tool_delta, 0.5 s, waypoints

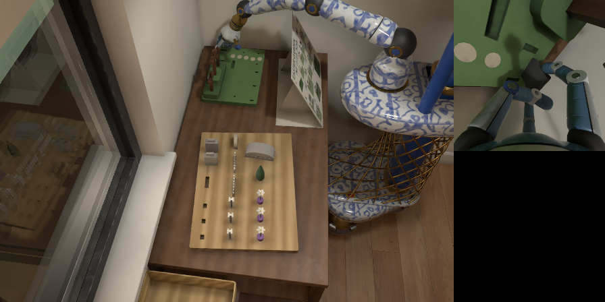R -71 1243 1547, -45 89 8, -88 -45 14, 47, tips 0 28 103, 29 16 147, -29 15 148. Base. Camera 1299, -3 79 61, 100 4 0

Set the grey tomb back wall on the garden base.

R500500500499500499517t500500500i510506500m488507500 B500500500
